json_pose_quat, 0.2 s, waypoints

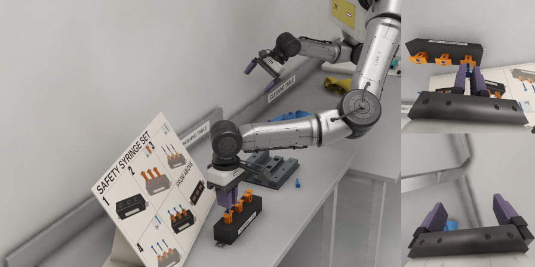R 314 -238 151, 67 0 -74, 58 -62 52, 94. L 538 496 109, 0 0 -100, 69 73 0, 13. Base. Camera 682 1614 837, -7 -90 -43, -99 10 -5
{"right": {"position": [0.314, -0.238, 0.151], "rotation": [0.154, 0.841, 0.407, 0.323], "gripper": 0.094}, "left": {"position": [0.538, 0.496, 0.109], "rotation": [0.000, -0.370, -0.929, 0.001], "gripper": 0.013}, "base": [0.000, 0.000, 0.000]}

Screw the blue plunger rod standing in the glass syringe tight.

{"left": {"position": [0.538, 0.496, 0.108], "rotation": [0.000, -0.573, -0.820, 0.001], "gripper": 0.009}}
